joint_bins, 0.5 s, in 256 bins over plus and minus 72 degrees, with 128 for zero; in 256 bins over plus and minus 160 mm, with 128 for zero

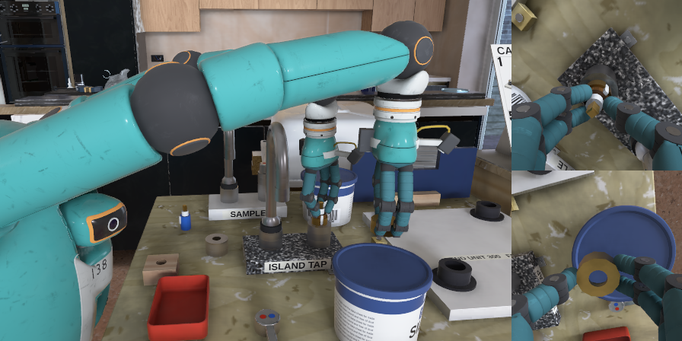R joints 119 38 -101 37 -59 98 -57, 600 -189 1156, -1 0 -100, -19 -98 0, 30, tips 0 -24 145, 12 23 147, -12 23 146. L joints 125 23 -109 51 -51 84 -92, 560 10 1096, 6 5 -100, -72 -69 -8, 10, tips 0 15 145, 12 -13 146, -12 -12 147. Torso joints 485. Base. Camera 357 -698 1395, 10 95 -30, 99 -11 0

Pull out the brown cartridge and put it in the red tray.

128 128 128 129 128 128 128 31 128 128 128 128 128 128 128 128 128 129 129 128 129 128 128 128 0 128 112 119 128 141 121 128 141 120 128 128 128 128
